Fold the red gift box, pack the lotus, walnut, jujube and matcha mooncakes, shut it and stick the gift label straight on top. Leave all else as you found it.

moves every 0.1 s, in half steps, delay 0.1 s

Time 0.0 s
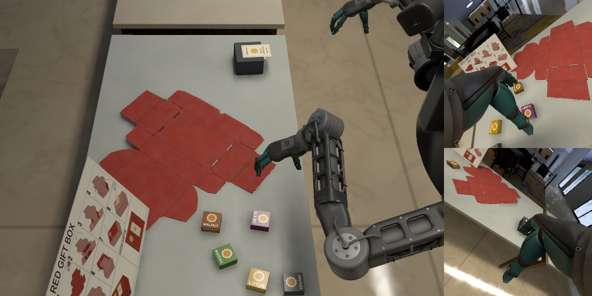C551 R614790623500600500400500500096t515488623i521606624m504606625r487607622e694785573 L543801479500600500600500500096t515512623i521394624m504394625r487393622e572763387

hold
B503500497
B509500488
B518500475
B528501462
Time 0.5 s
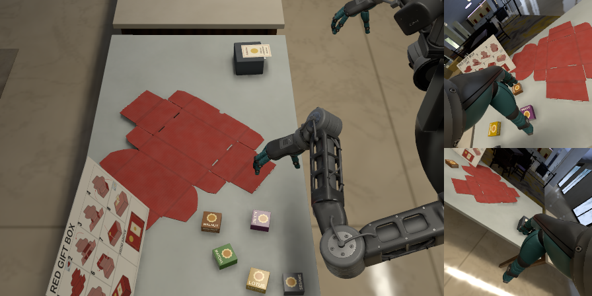C551 R616790624500600499400500502096t515488623i521606624m504606625r487607622e694785573 L541801481500600500600500497096t515512623i521394624m504394625r487393622e569763388

B537502451
B545503442
B551506434
B556509428
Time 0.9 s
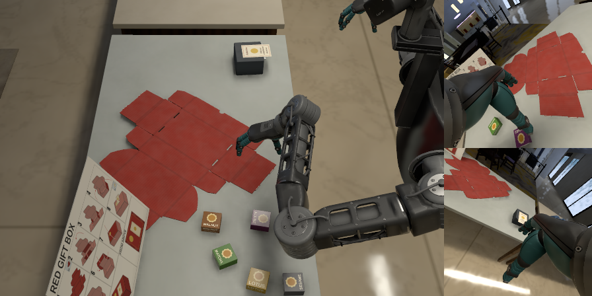C551 R622790627500600500401500515096t515488623i521606624m504606625r487607622e694785566 L530801496500600500599500485096t515512623i521394624m504394625r487393622e545763401

B559512424
B560516421
B558520421
B555522424
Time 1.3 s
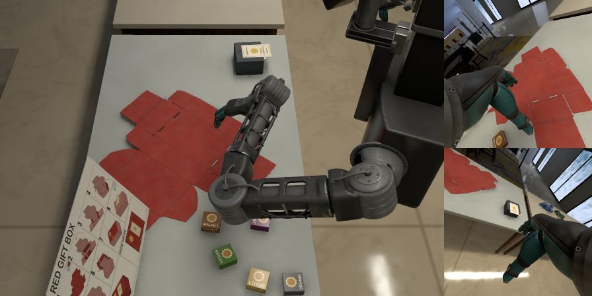C551 R634790627499600500408499539096t515488623i521606624m504606625r487607622e689785552 L512801522500600500592500461096t515512623i521394624m504394625r487393622e507763423

B550523429
B543524435
B536523443
B529519453
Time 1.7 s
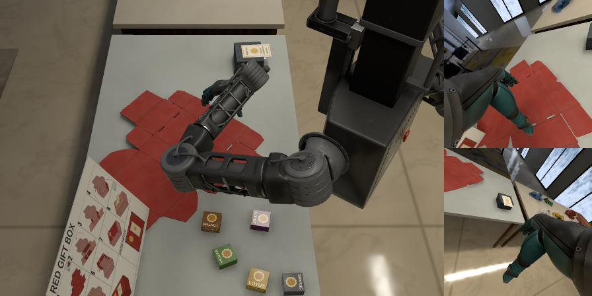C551 R642790620499600500417499555096t515488623i521606624m504606625r487607622e682785533 L503801540500600500583500444096t515512623i521394624m504394625r487393622e477763447

B522515465
B514511477
B506506489
hold
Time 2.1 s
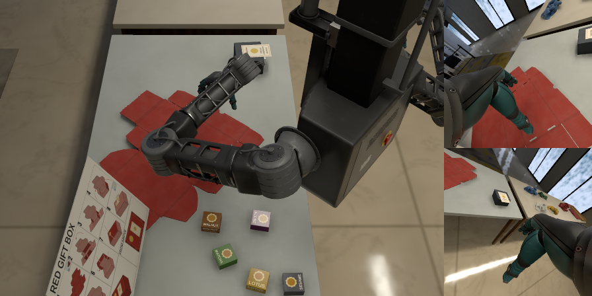C551 R647790613499600500423499564096t515488623i521606624m504606625r487607622e676785523 L500801549500600500576500435096t515512623i521394624m504394625r487393622e463763460

hold
hold
hold
hold
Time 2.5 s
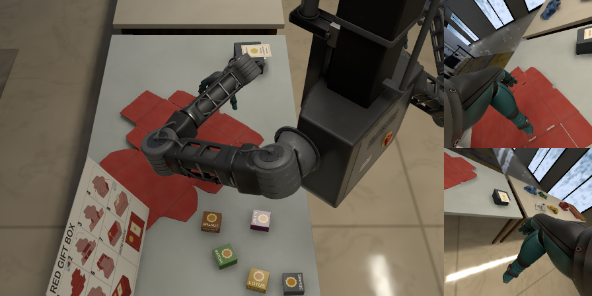C551 R648790612500600500423500564096t515488623i521606624m504606625r487607622e676785522 L500801549500600500576500435096t515512623i521394624m504394625r487393622e463763460

hold
hold
hold
Ri498500500m500487500r500495501
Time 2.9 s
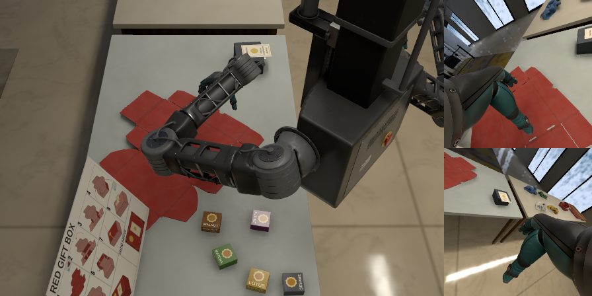C551 R648790612500600500423500564096t515488623i521606624m504606625r487607622e676785522 L500801549500600500576500435096t515512623i521394624m504394625r487393622e463763460

Ri496500500m500461491r500472499
Ri495500500m501444468r501440477
Rm502455454r502443452
Ri498500500m502479461r506470452
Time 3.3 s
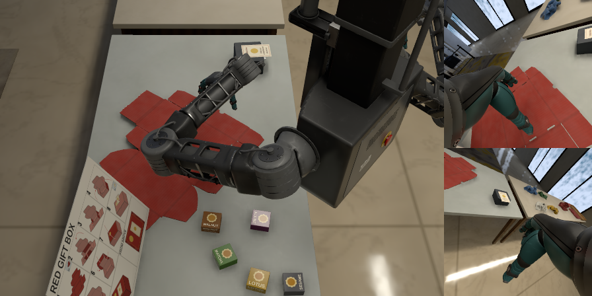C551 R648790612500600500423500564077t515488623i517605624m505554604r485556609e676785522 L500801549500600500576500435096t515512623i521394624m504394625r487393622e463763460

Rm501495481r502494470
Rr500499489
Rm500500498r500500495
R487504496500494500500t500509501i500491501m500500499 L499502499t500491501i500509501m500510500r500510500
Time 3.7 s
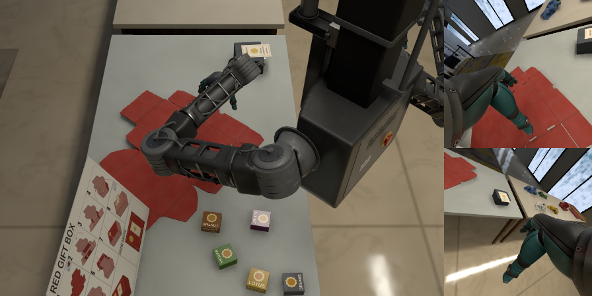C551 R648790612500600500423500564072t515488623i515605624m506543575r490540568e676785522 L500801549500600500576500435096t515512623i521394624m504394625r487393622e463763460

R453514489501482501500t500512501i500489501r500500499 L493510493500498500500t500489501i500512501m500512500r500512500
R417524480503470503500t500513500i500487499 L487516488t500487501i500512500m500512500r500512500
R393530474503460506500t500510496i500486490 L482520484501496499500t500495500i500504500m500505500r500505500
R380532470503454506500t500511490i500485483 L481522482t500498500i500501500m500501500r500504500
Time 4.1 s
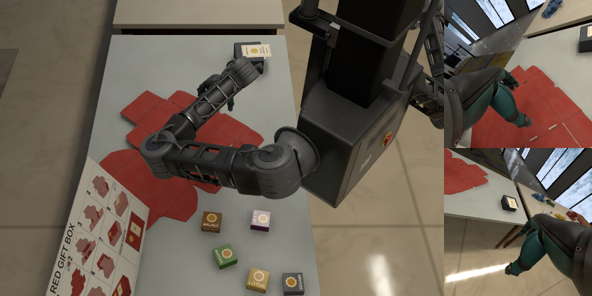C551 R635794609498600501414498552050t515501624i515591624m506543574r490540566e675787522 L498803547500600500577500436077t515499625i521408625m504407625r488406622e462764458

R369534468502450507500t501512484i501489486 L481522482501496499500t500490501i500506501m500503500r500502500
R357536466502446507500t501510487i501497493 L477522481501496499500t500497500i500502500m500501500
R349536466502442510500t500505492i500498498 L475524480501494499500t500491500i500505500m500503500
R343538463502440510500t500503497 L477524478503494500500t500504499i500498499m500501500
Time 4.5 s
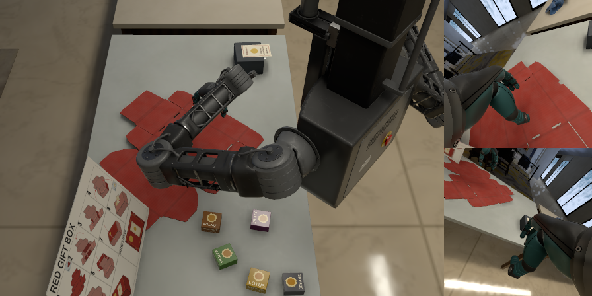C551 R610800603494600501402494521030t517515609i516577608m506543574r490540566e672790528 L494807544501600501578500438068t515493625i521411626m504409625r488409622e460766452

R340540463499440510500t499501500i500495499 L477524478503496500500i500498500
R339540465499440510500t500501500i500499500 L475526477501496499500
R343538466497442509500t500501500 L475526480501494499500e492502468
R350538467497444509500 L477526481501494499500
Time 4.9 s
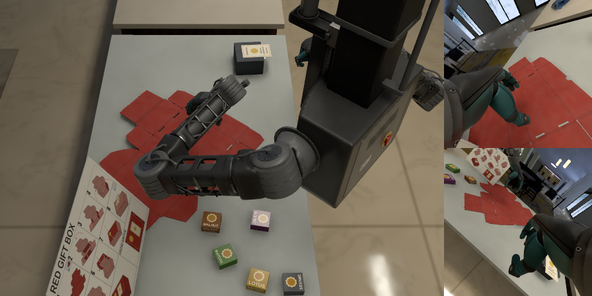C551 R572810594487599496405487472026t516518607i516574607m506543574r490540566e666790547 L488814539502600503581500441072t515497624i521409626m504410625r488409622e459768445

R360540471497448509500e406506598 L478526482501496499500
R367540472495450509500e385524576 L480528481501496499500
R366542471493452507500e365532557 L479528478503496500500
R365544472496452507500e350532541 L480530481503496500500
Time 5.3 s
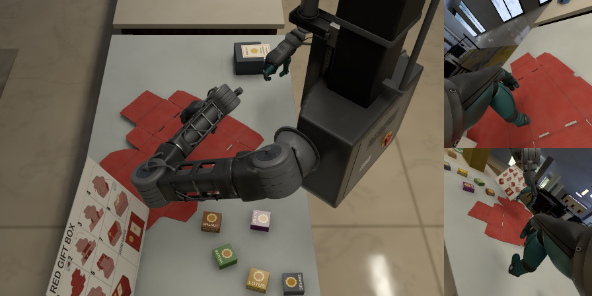C551 R543818587486598487423481439026t516518607i516575608m506543574r490540566e647791568 L484819535503600504583500444073t515497624i521409626m504410625r488409622e458769439

R375546473496454507500e351526525 L481532482501496499500
R387546474496458504500 L482536484501496499500
R406546478496466504500 L488536486
R423546483497472503500 L488536489501498499500
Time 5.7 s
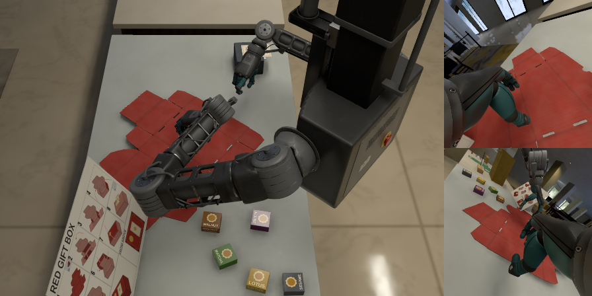C551 R517828581488597480448476418026t516518607i516575608m506543574r490540566e616796575 L480826531503600505585500447073t515497624i521409626m504410625r488409622e458771434

R446548488499480501500 L491538492
R464548491499488501500 L494538495
R483552495 L499544499
R496554499500498500500 L501552499e509514503
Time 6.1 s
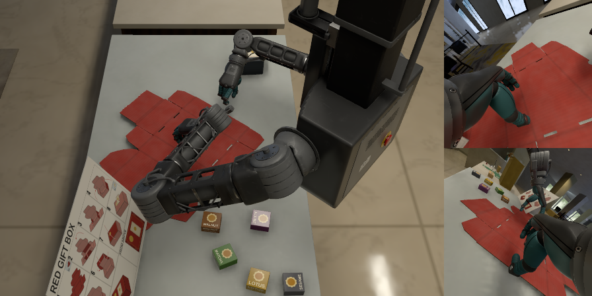C551 R507838578489597476460474412026t516518607i516575608m506543574r490540566e598796574 L478834530504600506585500447073t515497624i521409626m504410625r488409622e459774431

R500554500 L503552500e509514505
R499548501 L500550500e510516504
R500532500 L500534500e507512501
R500512500
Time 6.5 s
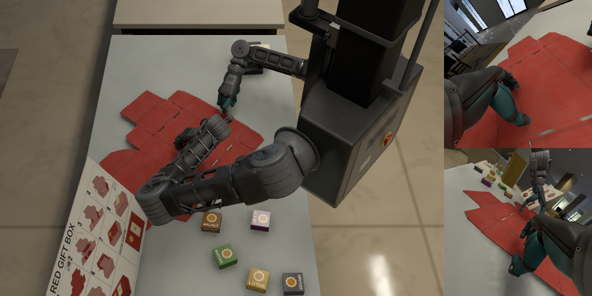C551 R507849578490597476460474412026t516518607i516575608m506543574r490540566e595797572 L478845530504600506585500447073t515497624i521409626m504410625r488409622e461777431

hold
hold
R500506500 L499530501500498500500
R501512499 L499556501
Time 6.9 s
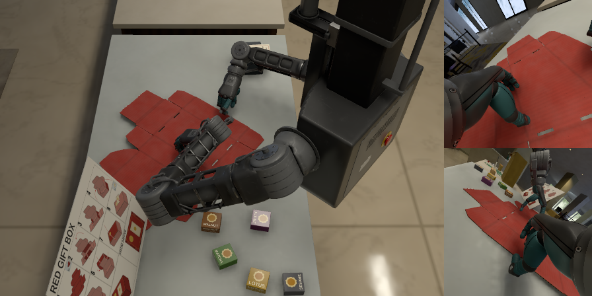C551 R506850578490597476460474412026t516518607i516575608m506543574r490540566e595797571 L478846530504600506585500447073t515497624i521409626m504410625r488409622e461778431

R500516497 L501550501
R500518497 L503528500m500499500
R500516497 L504526496m501497502
R504514498 L507528496t500498501
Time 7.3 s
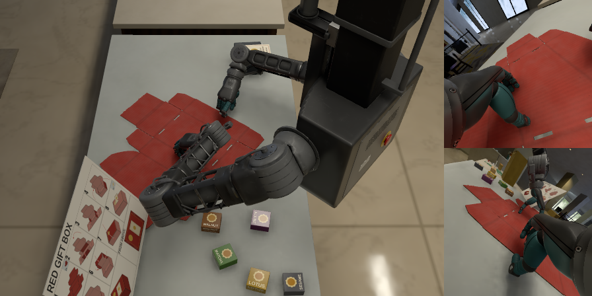C551 R506853577489597476460474412026t516518607i516575608m506543574r490540566e594797571 L477852531503600506586501448073t515499624i521410626m503413624r488409622e463781432

R504510498 Lm501494503
Lt501496501m502493503
R504500498 Lm502492503
Lt501495501m502490503
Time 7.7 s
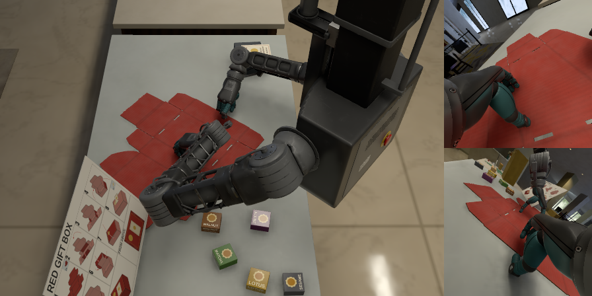C551 R506855577489597476460474412026t516518607i516575608m506543574r490540566e594798570 L477852531503600506586501448073t515500624i521410626m503414624r488409622e463781433

R504502498 Lt501495501m502490503
R500512494500498500500 Lt501494501m502489503
R494524489 L508530494m503488503
R488522483 Lm503487503
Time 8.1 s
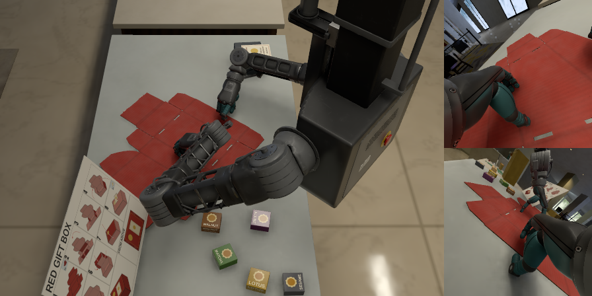C551 R506856577489597476460474412026t516518607i516575608m506543574r490540566e593798570 L477852531503600506586501448073t515499625i521410626m503413624r488409622e463781433

R489520476 Lt501494500m503487503
R487522466 Lm503486503
R486520462 Lm503485503
R490508466t498500501 Lt503493501
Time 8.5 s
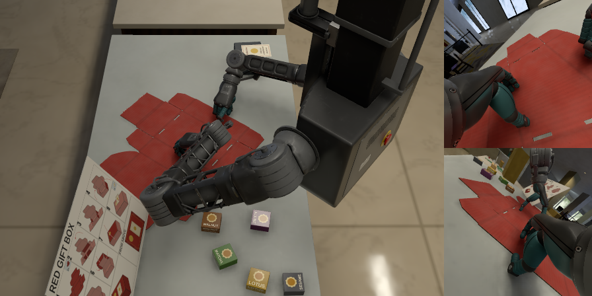C551 R502857574490597479460476411026t518518606i516575608m506543574r490540566e591798569 L477852531502600506586502449074t513499624i521410626m503412624r488409622e464781433

R493498466 Lt504492501m504485503
R492488468t496503499 Lt506492501m504486502
R489480468t497506498 Lt506492501
R486472465493498502500t497509496 Lt506492501
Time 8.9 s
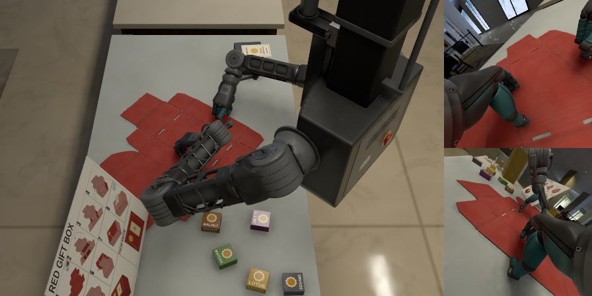C551 R502855573490597479460476411033t517512610i516575608m506543574r490540566e591799568 L478852531502600507586502448074t512498624i521410626m504409625r488409622e463781433

R482466461492498503500t497511495 Lt507492501
R477466454t498513494 Lt508492501
R477470454493498504500t498514493
R483482460t498513493 Lt505495500i500501500m501499500
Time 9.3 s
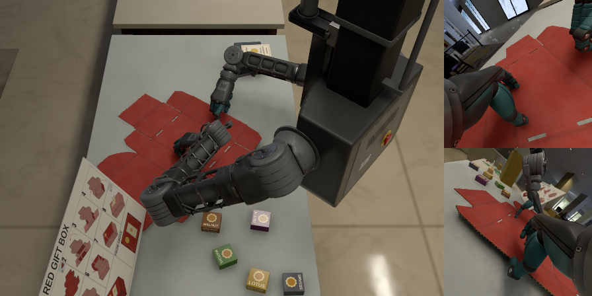C551 R499848570489597477460474412031t517513609i516575608m506543574r490540566e591799568 L477852531502600506586502448075t511496624i521410626m504402626r488409622e463781432

Rt498512493 Lt504492501i500504500m500506500
Rt498508495 Lt505485500i500508500m500509500
L509530487i500507500m501510500
Rt498502499 Lt506487501i500503500m502509501
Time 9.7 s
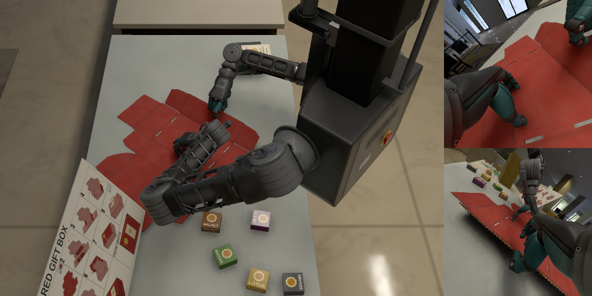C551 R498844569488596476460473412019t516525603i516575608m506543574r490540566e591799568 L477852532503600506585501448073t509496624i521415626m502401624r488409622e463781433

Rt499499500 Lt506491501i500498500
Rt499498501 Lt506492501
Rt499497502 Lt506494501i500496500
R486512468496498499500t499497502 Lt506496501i500496500m501506501
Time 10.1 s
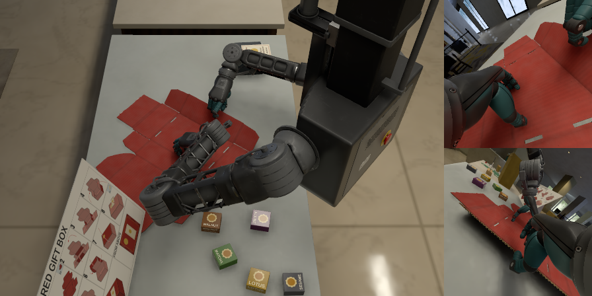C551 R498844568488596475461473412020t516524603i516575608m506543574r490540566e591799568 L477852532503600506585501448072t509496624i521416626m503403624r488409622e463781432

R459500456494498500500t499498501 Lt506497501
R439492446493498502500t498500500 Li500498500
R431492442493498502500 Lt509498501
R434502442492498503500 Li500499500
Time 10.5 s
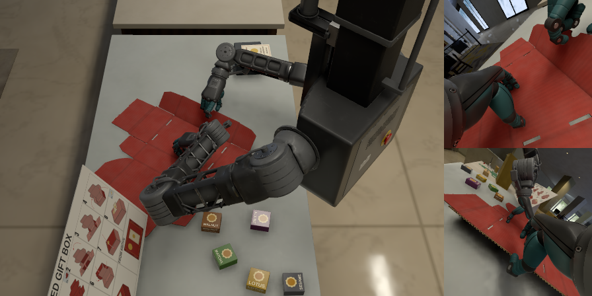C551 R490841565488596474461471413027t519517606i516575608m506543574r490540566e586797567 L476852532503600506585501448073t505497623i521411626m502406624r488409622e463780432

R436516443492498503500 Lt510498502
R446510467493500502500t500500501 Li500499500
R453510480t501499501 Lt507500501
R457518482496500502500 Lt507499501m500501502
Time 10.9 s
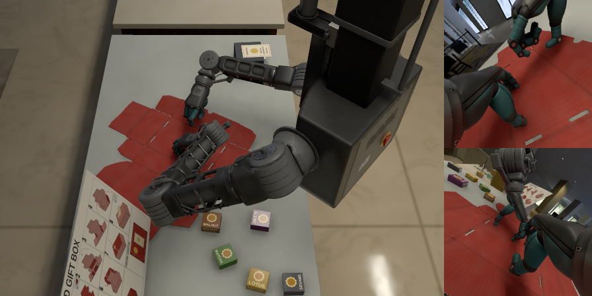C551 R476842555487594469462467414025t516519606i516575608m506543574r490540566e572794562 L476852531503600506585500448073t507497624i521410626m503407624r488409622e463781432

R458522486 Lt508496501i500501500m501502502
R470522491
R486518492
R498516493 Lt507497501m500502501
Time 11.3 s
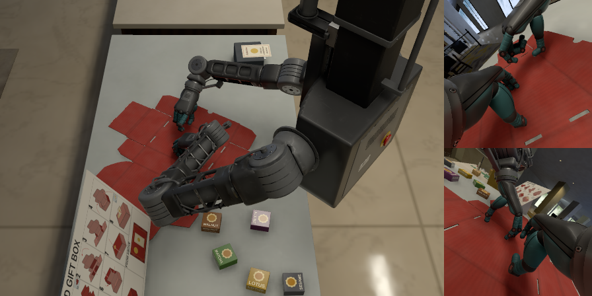C551 R467846553486594468462465414025t516519606i516575608m506543574r490540566e560786559 L476852531503600506585501448073t508497624i521411626m504407624r488409622e463781432

Lt507498501
Li500499500m500502501
Lt507499501
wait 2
Lt507499501
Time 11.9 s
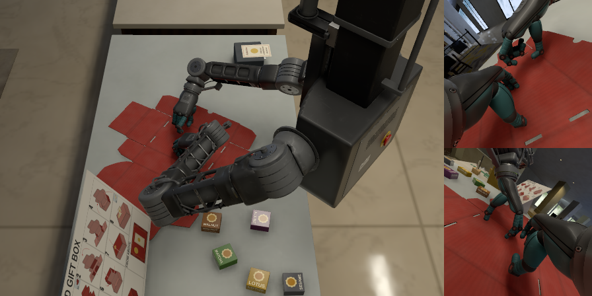C551 R467847552486594469462466414025t516519606i516575608m506543574r490540566e558785558 L476852531503600506585501448073t508497624i521410626m504407624r488409622e463780432

R508504500
R511504500
hold
R507502498
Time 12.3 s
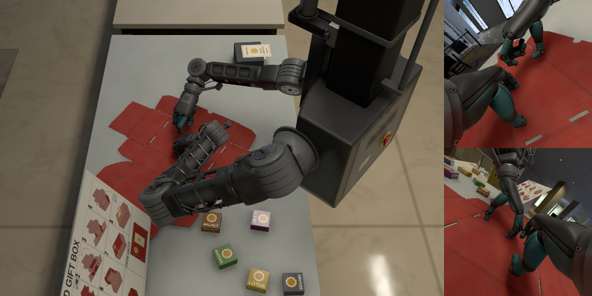C551 R468848552486594469462466414025t516519606i516575608m506543574r490540566e559786558 L476852531503600506585501448074t508497624i521410626m504407624r488409622e463780433

hold
hold
hold
hold
hold
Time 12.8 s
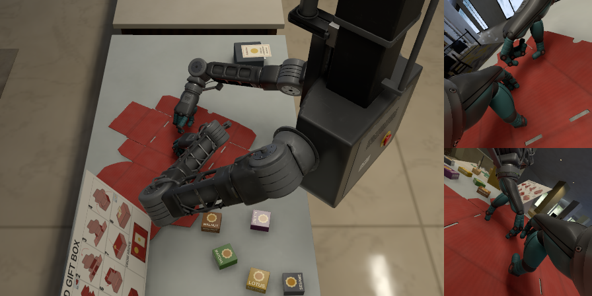C551 R468848552486594469462466414025t516519606i516575608m506543574r490540566e559786558 L476852531503600506585501448074t508497624i521410626m504407624r488409622e463781433

hold
hold
hold
hold
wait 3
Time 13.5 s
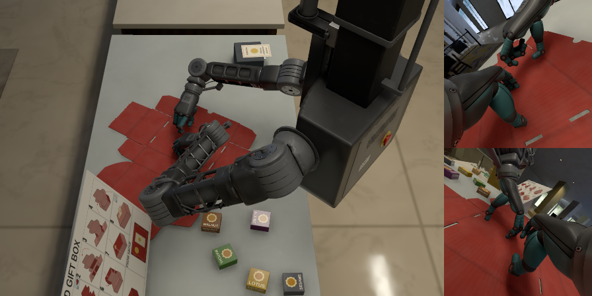C551 R468848552486594468462466414025t516519606i516575608m506543574r490540566e559786558 L476852531503600506585501448074t508497624i521410626m504407624r488409622e463781433

hold
hold
hold
hold
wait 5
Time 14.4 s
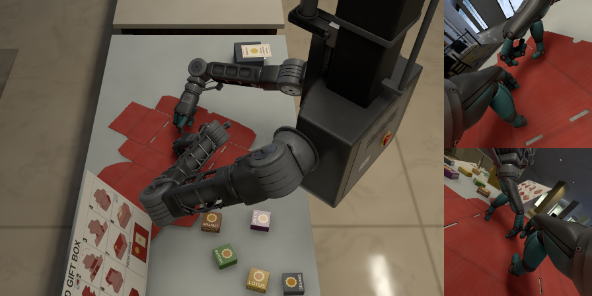C551 R468848552486594468462466414025t516519606i516575608m506543574r490540566e559786558 L477852531503600506585501448074t509497624i521410626m504408624r488409622e463781433

hold
hold
hold
hold
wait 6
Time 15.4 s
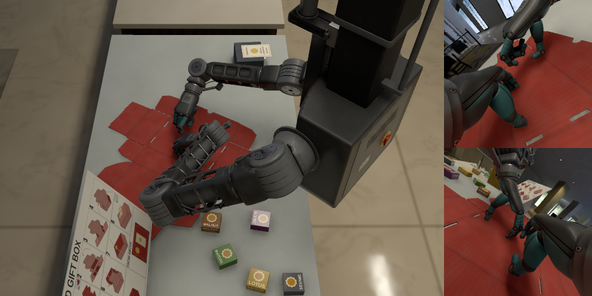C551 R468848552486594468462466414025t516519606i516575608m506543574r490540566e559786558 L477852531503600506585501448074t509498624i521410626m504408624r488409622e463781433

hold
hold
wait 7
R522490512504500498500
R540480524506498497500
